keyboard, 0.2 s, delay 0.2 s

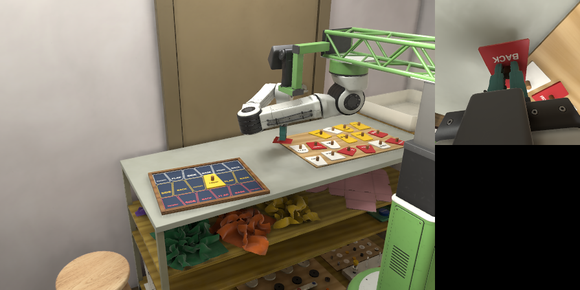R 294 684 1671, 0 100 1, 34 -1 94, 12. Base. Camera 762, -1 39 92, 100 3 0

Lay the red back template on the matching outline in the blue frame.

> a26 s30 q9 x12
